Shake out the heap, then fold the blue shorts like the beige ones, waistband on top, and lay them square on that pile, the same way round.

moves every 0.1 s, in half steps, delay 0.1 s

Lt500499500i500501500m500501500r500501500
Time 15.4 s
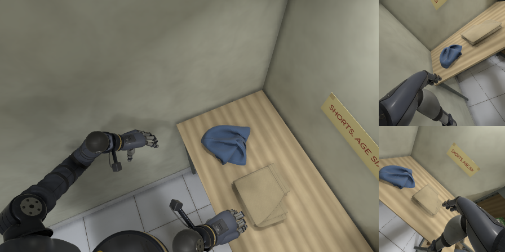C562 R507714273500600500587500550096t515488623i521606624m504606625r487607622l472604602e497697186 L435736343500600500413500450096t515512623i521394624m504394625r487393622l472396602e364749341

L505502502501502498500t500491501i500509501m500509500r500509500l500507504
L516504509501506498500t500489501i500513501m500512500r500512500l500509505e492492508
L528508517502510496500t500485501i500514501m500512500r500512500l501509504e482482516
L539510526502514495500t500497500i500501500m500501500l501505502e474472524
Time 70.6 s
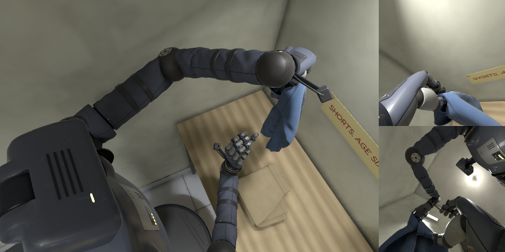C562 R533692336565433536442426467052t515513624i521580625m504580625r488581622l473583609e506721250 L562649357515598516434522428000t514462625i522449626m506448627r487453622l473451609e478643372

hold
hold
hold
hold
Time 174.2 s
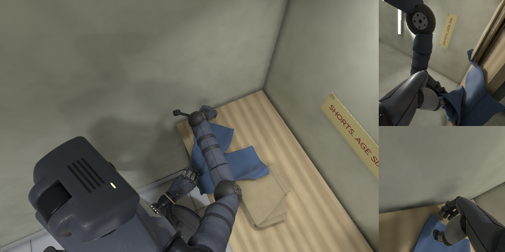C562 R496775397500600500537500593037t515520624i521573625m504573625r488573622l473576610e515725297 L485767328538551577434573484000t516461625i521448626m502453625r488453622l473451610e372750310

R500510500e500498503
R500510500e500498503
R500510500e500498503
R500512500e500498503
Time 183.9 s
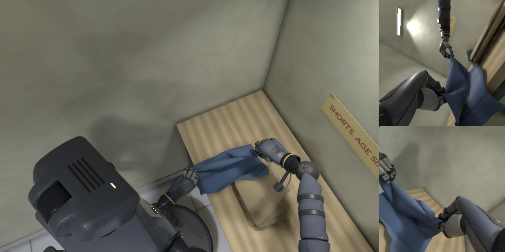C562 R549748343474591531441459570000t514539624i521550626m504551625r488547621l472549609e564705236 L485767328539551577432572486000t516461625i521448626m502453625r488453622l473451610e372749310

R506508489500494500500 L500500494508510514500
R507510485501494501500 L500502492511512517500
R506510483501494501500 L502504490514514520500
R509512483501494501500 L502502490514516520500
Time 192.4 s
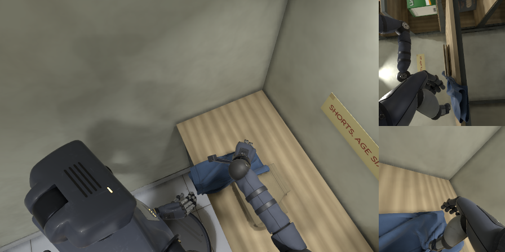C562 R530759341502600505534494594083t515497624i521596625m504596626r488596622l473593608e559709244 L474771304542547578409528532036t515479624i521428626m504428625r487427622l472425609e360745308

B445500500
B445500500
B451500500
B462500500
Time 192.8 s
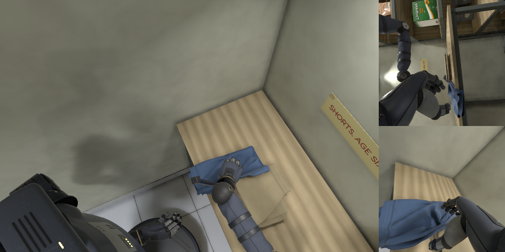C562 R515758322503600506534493594083t515497624i521596625m504596626r488596622l473593608e545709226 L460771284542546578410528532036t515479624i521428626m504428625r487427622l472425609e346745290

B476500500
hold
hold
hold
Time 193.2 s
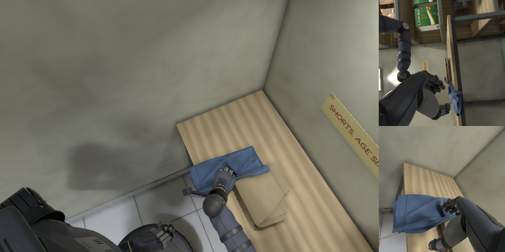C562 R510757315503600506534493594083t515497624i521596625m504596626r488596622l473593608e539709217 L454771277542546578410528532036t515479624i521428626m504428625r487427622l472425609e339745281

hold
hold
hold
hold
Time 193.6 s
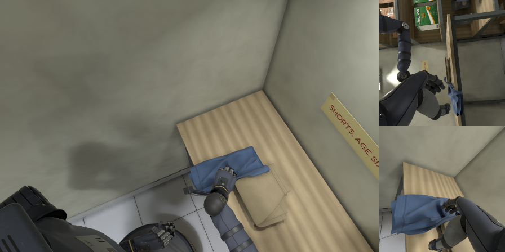C562 R510758315502600506534494594083t515497624i521596625m504596626r488596622l473593608e539709218 L455771278542546578410528532036t515479624i521428626m504428625r487427622l472425609e340745281

hold
L501500501496498496500
R499500499501502499500 L499498501490498493500
R496500498 L498496504486496488500
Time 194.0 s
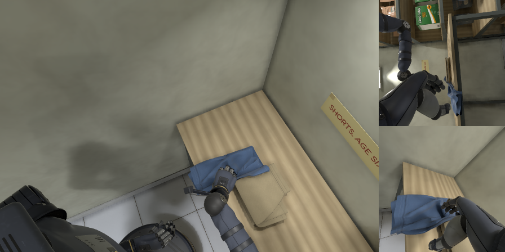C562 R510758316503600506534494594083t515497624i521596625m504596626r488596622l473593608e539709218 L455771278542547577410531530036t515479624i521428626m504428625r487427622l472425609e340745281

R496500498 L498494510482494487500
R496500498501502499500 L497494517478492483500
R496502498 L495494521474490478500
R493502498503502500500 L494496528472490477500
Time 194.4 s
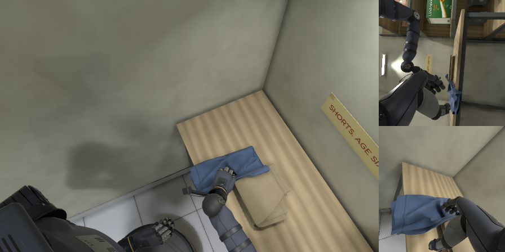C562 R510758315504600507536492593083t515497624i521596625m504596626r488596622l473593608e538710218 L454770280544553572413545521036t515479624i521428626m504428625r487427622l472425609e338745283

R492500497504504499500 L494496531474492478500
R492500497503506497500 L491496537474492478500
R490502496503506497500 L492496541474490478500
R487504495506506497500 L490498548474490478500
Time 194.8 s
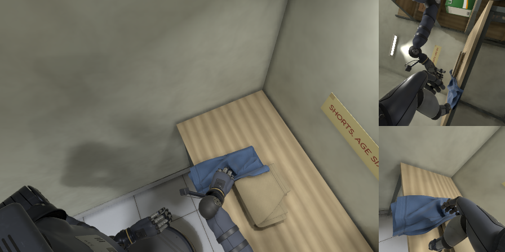C562 R508758315505599509539490592083t515497624i521596625m504596626r488596622l473593608e538712217 L453769287549559563421561504036t515479624i521428626m504428625r487427622l472425609e336743288

R486504494507506496500 L489498549474490478500
R485506493507508496500 L487498551472490477500
R482504493507510496500 L487498553472490477500
R478506491509512495500 L489498558472490480500
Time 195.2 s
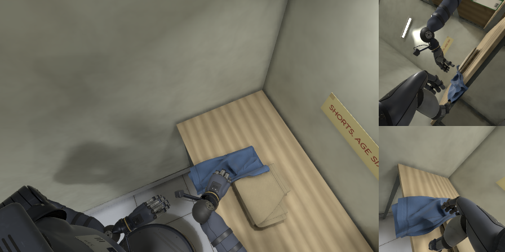C562 R505759314508599514543484589083t515497624i521596625m504596626r488596622l473593608e536715217 L451769297556563555433572485036t515479624i521428626m504428625r487427622l472425609e333740294

R476506492512514492500 L487500559472492480500
R472510491512516492500 L486500560474492478500
R469512491513518490500 L484500562474490478500
R468512492516520490500 L486500563474490478500
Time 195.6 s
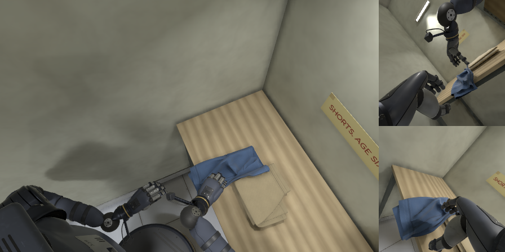C562 R500761312515597520551474582083t515497624i521596625m504596626r488596622l473593608e531721218 L448769310563564545446577466036t515479624i521428626m504428625r487427622l472425609e330736301

R468512492517520489500 L487502565475490480500e494482531
R470514492517520489500 L484504570479488481500e497484528
R473516495519518491500 L484504579483484483500e498488524
R476516495521514491500 L480508589486484486500
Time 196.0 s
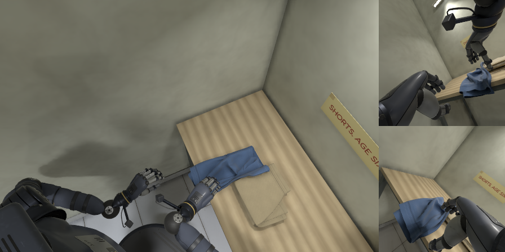C562 R494763311526592530560460569083t515497624i521596625m504596626r488596622l473593608e523730220 L445769325568561540461577449036t515479624i521428626m504428625r487427622l472425609e329732307

R476516495524508491500e475522497 L479508594488484487500
R478516494527504491500e479518492 L481508593488486487500
R476516495527502491500e478518491 L483510583489488488500
R476518495528502492500e475520494 L486508566493492493500
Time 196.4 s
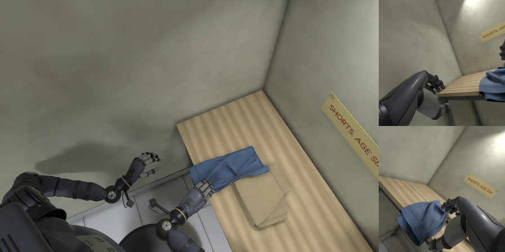C562 R489766310534583544561444557083t515497624i521596625m504596626r488596622l473593608e517735219 L441771344570558541475575438036t515479624i521428626m504428625r487427622l472425609e328730312

R479516498528504492500 L489504544494494494500
R480518497526504492500 L494500522
R480520500526504492500 L498500507
R483522502527504491500
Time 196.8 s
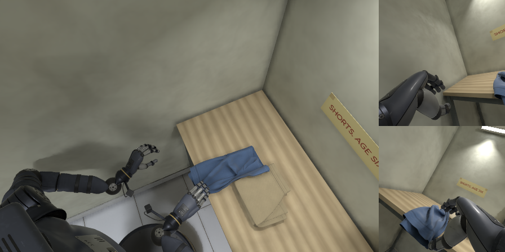C562 R485769310540570559558431543083t515497624i521596625m504596626r488596622l473593608e511740218 L439772353571557542480573435036t515479624i521428626m504428625r487427622l472425609e329728315

R484524504528504492500
R486526505528504492500
R488528508527502491500
R487532512520500483500
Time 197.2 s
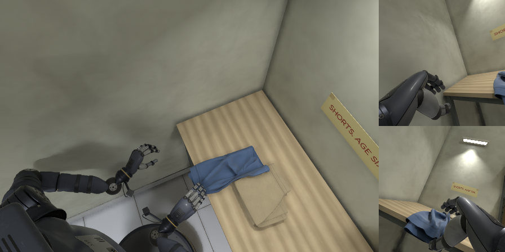C562 R481774312546554571554420525083t515497624i521596625m504596626r488596622l473593608e504744219 L440772353571557542480573435036t515479624i521428626m504428625r487427622l472425609e329728315

R488538514512500478500
R490540515509500478500e461510534
R490540515508500479500e461508534
R493530513506500483500
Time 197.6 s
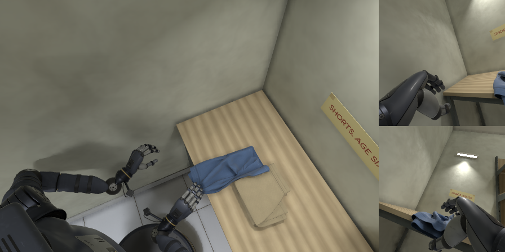C562 R479781315553538576541410517083t515497624i521596625m504596626r488596622l473593608e496747225 L440772352571557542480573435036t515479624i521428626m504428625r487427622l472425609e329728315

R494522508504500490500
R498512504502500496500
hold
L500500500
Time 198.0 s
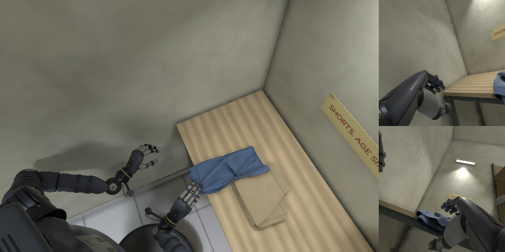C562 R479785317556532577535407514083t515497624i521596625m504596626r488596622l473593608e490748229 L440772352571557542480573435036t515479624i521428626m504428625r487427622l472425609e329728315

R500500500
Rt500496500i500505500m500504500r500505500l500506497
R504500502t500494500m500507500r500507500
R510500504l500506497
R515498507i500503500l499506497
R518498510l499506497
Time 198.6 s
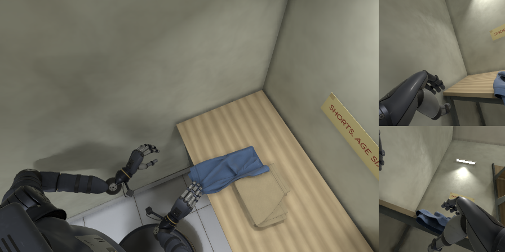C562 R480785317555533577535407514095t515492624i521601625m504602626r487603622l474596606e490748229 L440772352571557542480573435036t515479624i521428626m504428625r487427622l472425609e329728315

R524498513
R528498515
R528498515
R528500515
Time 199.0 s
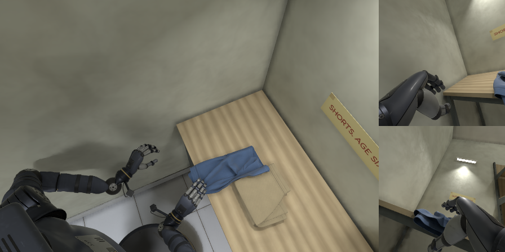C562 R485785320555533577535407514096t515491624i521603625m504603626r487603622l473599605e492747230 L440772352571557542480573435036t515479624i521428626m504428625r487427622l472425609e329728315

R525500512
R521498510
R517498509
R511500506
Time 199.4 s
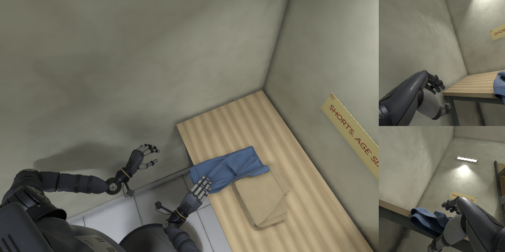C562 R490785323555533577535407514096t515491624i521603625m504603626r487603622l473599605e494746231 L440772352571557542480573435036t515479624i521428626m504428625r487427622l472425609e329728315

R506500503
hold
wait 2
R499498499t500506500i500496500m500496500r500495500l499495503
R497494497
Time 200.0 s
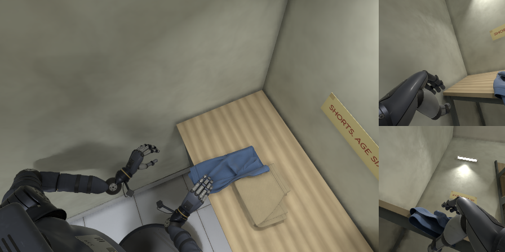C562 R491785324556533577535407514096t515491624i521603625m504603626r487603622l473599605e495746232 L440772352571557542480573435036t515479624i521428626m504428625r487427622l472425609e329728315

R497488497i500495500m500496500r500495500
R497484497t500504500i500496500m500496500r500495500l500498501
R499480499t500506500i500495500m500496500r500495500l500493502
R499478499t500506500i500495500m500496500r500495500l500490502
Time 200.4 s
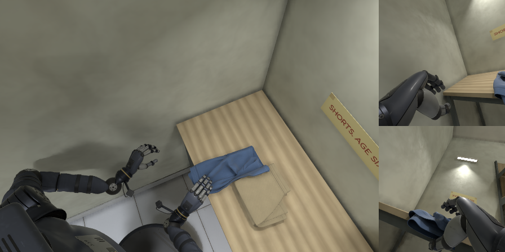C562 R491782323555533576535407515085t515498624i521597625m504598626r488597622l472594607e496745231 L440772352571557542480573435036t515479624i521428626m504428625r487427622l472425609e329728315

R499478499t500506500i500496500m500495500r500495500l500495501
R497478500t500506500i500495500m500495500r500495500l500495500
R499478501t500505500i500495500m500495500r500495500l500496500e513494505
R500480500t500505500i500495500m500495500r500495500l500495500
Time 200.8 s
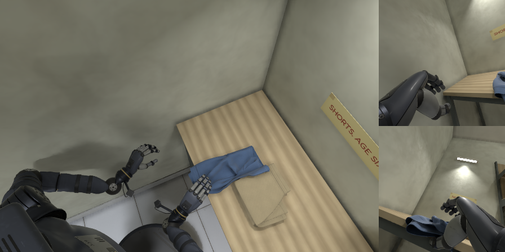C562 R490778323555533576535407515072t515504624i521591626m504592626r488590622l472586609e499745229 L440772352571557542480573435036t515479624i521428626m504428625r487427622l472425609e329728315

R500482500t500505500i500495500m500495500r500495500l500495500
R499486499t500505500i500495500m500495500r500495500l500495500
R500488500t500505500i500495500m500495500r500495500l500495500
R503490500t500504500i500495500m500495500r500495500l500495500
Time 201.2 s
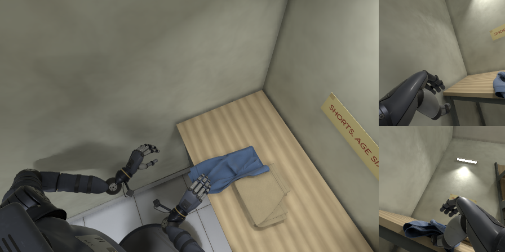C562 R490774323555533576535407514060t515510624i521585625m504586626r488584622l472579609e501744229 L440772352571557542480573435036t515479624i521428626m504428625r487427622l472425609e329728315

Rt500504500i500495500m500495500r500495500l500495500
R503498500t500504500i500495500m500495500r500495500l500495500
R503502500t500504500i500495500m500495500r500495500l500495500
R501504501t500504500i500495500m500495500r500495500l500495500
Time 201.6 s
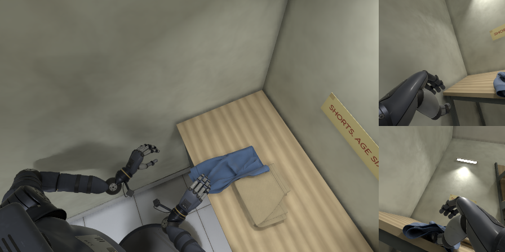C562 R490773323555533576535407514050t515514624i521579625m504580626r488578622l472573609e502743229 L440772352571557542480573435036t515479624i521428626m504428625r487427622l472425609e329728315

R500506500t500504500i500495500m500494500r500495500l500495500
R499506499t500504500i500495500m500495500r500495500l500495500
R499506499t500504500i500495500m500494500r500495500l500495500
R497506500t500504500i500495500m500494500r500495500l500494500
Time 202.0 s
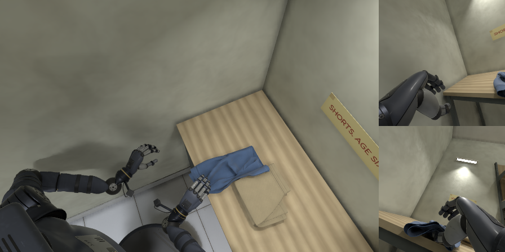C562 R490774323555533577535407514040t515519624i521572626m504574626r488572622l472567609e501743229 L440772352571557542480573435036t515479624i521428626m504428625r487427622l472425609e329728315

R497506500t500505500i500495500m500494500r500495500l500494500
R496506498t500505500i500495500m500494500r500495500l500494500
R497506497t500505500i500494500m500494500r500495500l500494500
R499506499t499505500i500494500m500494500r500495500l500494500
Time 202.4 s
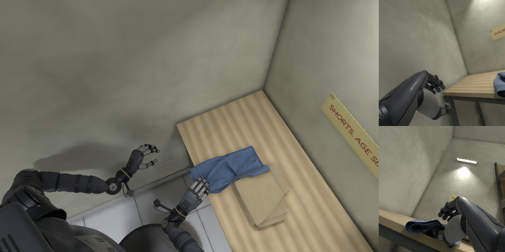C562 R490775323556533576535407514028t516523624i521566626m504567626r488566622l472559609e500744230 L440772352571557542480573435036t515479624i521428626m504428625r487427622l472425609e329728315

R497506500t499505500i500494500m500494500r500495500l501494500
R497506500t500505500i500494500m500494500r500495500l501494500
R499506499t500506500i500494500m500494500r500495500l500495500
R499506499t500506500i500494500m500494500r500495500
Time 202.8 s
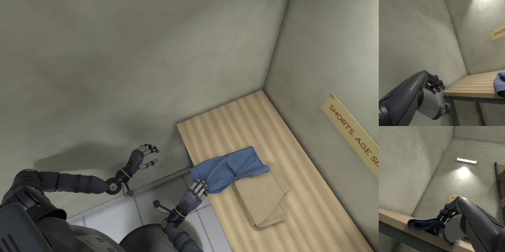C562 R489776323555533577535407514016t515529625i521559626m504559626r488560622l472552610e499744230 L440772352571557542480573435036t515479624i521428626m504428625r487427622l472425609e329728315

R499506499t500506500i500494500m500494500r500495500
R499506499t500506500i500494500m500494500r500495500
R497506500t500506500i500493499m500494500r500495500
R497504500t500507499i500493498m500494499r500495500
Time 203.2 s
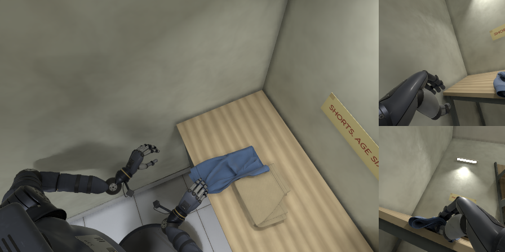C562 R489778322556533576535407514004t515534625i521553626m504553626r488554622l472549610e498745230 L440772352571557542480573435036t515479624i521428626m504428625r487427622l472425609e329728315

R499504499t500505499i499496499m500497499r500494500
Rt501519493i498490496m501494496
Rt503533487i498484493m501490495
Rt505540480i498478489m501488493
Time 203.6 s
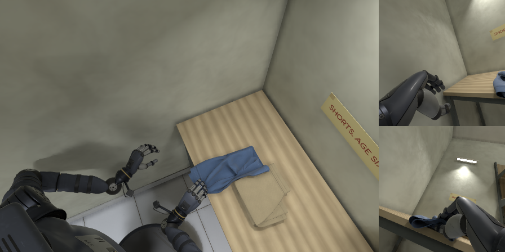C562 R489779322556533577535407514002t515534626i521551626m504550627r488548622l472549610e498745230 L440772352571557542480573435036t515479624i521428626m504428625r487427622l472425609e329728315

hold
hold
hold
R500486500500500503500
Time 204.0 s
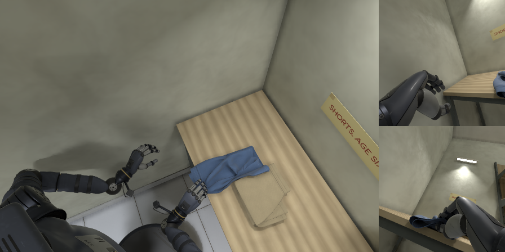C562 R489779322555533577535407514000t515536625i521552626m503550626r488547622l472549610e498745230 L440772352571557542480573435036t515479624i521428626m504428625r487427622l472425609e329728315

R501472501498500507500
R504456504496500510500
R508440506495500513500e538482494
R511426509494500517500e543478495
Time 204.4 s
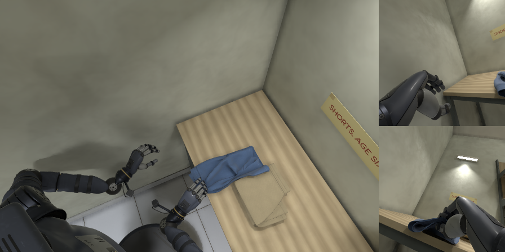C562 R489774323554536576539409516000t515536625i521552626m503550626r488547622l472549609e501744228 L440772352571557542480573435036t515479624i521428626m504428625r487427622l472425609e329728315

R512420510493500518500e540478495
R517418515493500518500e535478497
R521418516494500517500e534478501
R525418518494500517500e532476505
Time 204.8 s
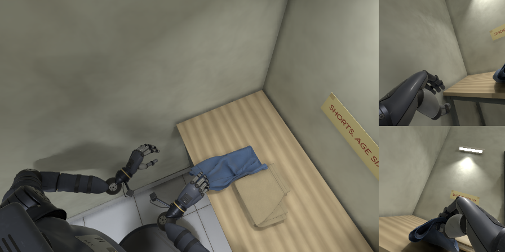C562 R491757325549547574550416520000t515536625i521552626m503550626r488547622l472549609e510739227 L440772352571557542480573435036t515479624i521428626m504428625r487427622l472425609e329728315

R526418519494500517500e531476509
R526418519494500517500e527474513
R526420519494500517500e525474518
R525418518494500517500e524474522
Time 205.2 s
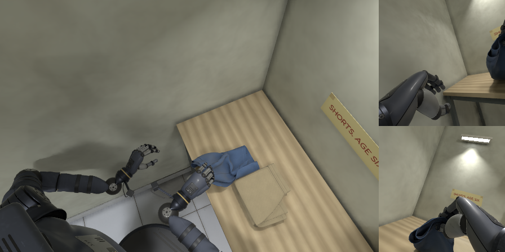C562 R497740329542556571561424524000t515536625i521551626m503550626r488547622l472549609e516734229 L440772352571557542480573435036t515479624i521428626m504428625r487427622l472425609e329728315

R524418516493500515500e519474526
R522418517494500514500e516472529
R521418516494500514500e515470533
R521418516495500515500e513468537
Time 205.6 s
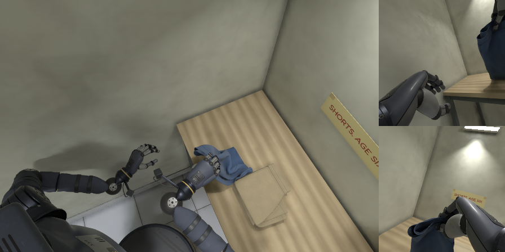C562 R502723333535564568569433528000t515536625i521551626m503549626r488547622l472549609e521728234 L440772352571557542480573435036t515479624i521428626m504428625r487427622l472425609e329728315

R519418515495500515500e510466540
R518426513494500514500e509468538
R515436510494500511500e506470536
R511450509497500508500e504476527
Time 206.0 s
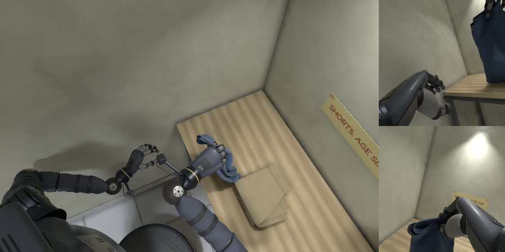C562 R506707336527571565576443531000t515536625i521551626m503549626r488547622l472549609e523721242 L440772352571557542480573435036t515479624i521428626m504428625r487427622l472425609e329728315

R508464506
R504482502500502503500
R500494500
R500498500500500500500
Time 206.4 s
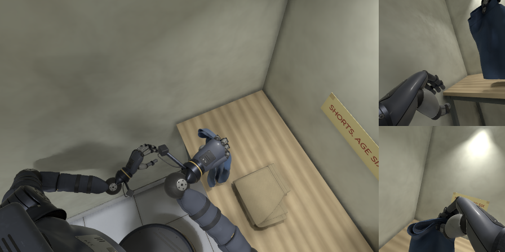C562 R507699337524573564578447531000t514536625i521551626m503549626r488547622l472549609e524717246 L440772352571557542480573435036t515479624i521428626m504428625r487427622l472425609e329728315

hold
hold
hold
hold
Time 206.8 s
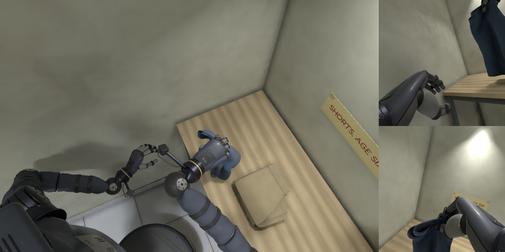C562 R507699337524573564578447532000t514536625i521551626m503549626r488547622l472549609e524717246 L440772352571557542480573435036t515479624i521428626m504428625r487427622l472425609e329728315

hold
hold
hold
hold
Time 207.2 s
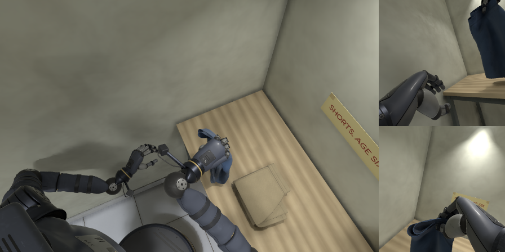C562 R507699337524573564578447531000t514536625i521551626m503549626r488547622l472549609e524717246 L440772352571557542480573435036t515479624i521428626m504428625r487427622l472425609e329728315

hold
hold
hold
hold
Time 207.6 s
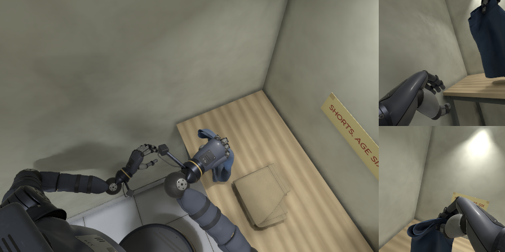C562 R507699337524573564578447531000t514536625i521551626m503549626r488547622l472549609e524717246 L440772352571557542480573435036t515479624i521428626m504428625r487427622l472425609e329728315

hold
hold
hold
hold
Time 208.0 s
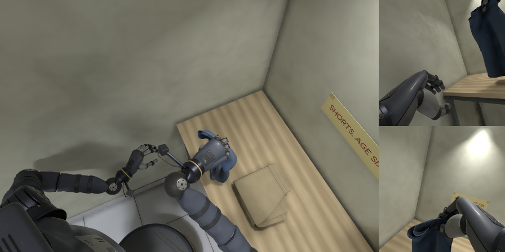C562 R507699337524573564578447531000t514536625i521551626m503549626r488547622l472549609e524717246 L440772352571557542480573435036t515479624i521428626m504428625r487427622l472425609e329728315

hold
hold
hold
hold
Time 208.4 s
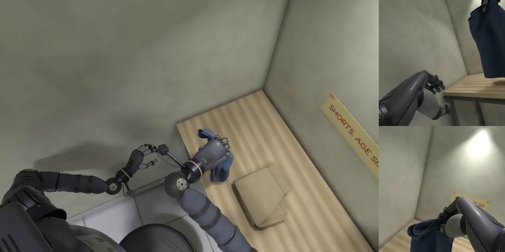C562 R507699337524573564578447531000t514536625i521551626m503549626r488547622l472549609e524717246 L440772352571557542480573435036t515479624i521428626m504428625r487427622l472425609e329728315

hold
hold
hold
hold
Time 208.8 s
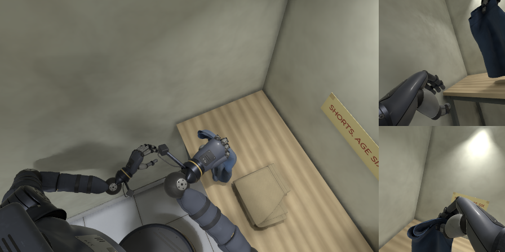C562 R507699337524573564578447531000t514536625i521551626m503549626r488547622l472549609e524717246 L440772352571557542480573435036t515479624i521428626m504428625r487427622l472425609e329728315

hold
hold
hold
hold
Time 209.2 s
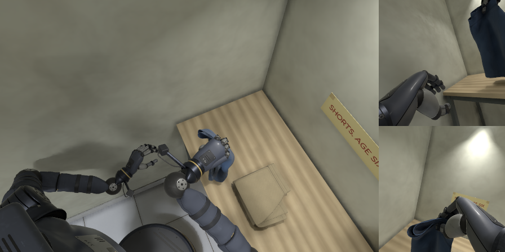C562 R507699337524573564578447531000t514536625i521551626m503549626r488547622l472549609e524717246 L440772352571557542480573435036t515479624i521428626m504428625r487427622l472425609e329728315

hold
hold
hold
hold
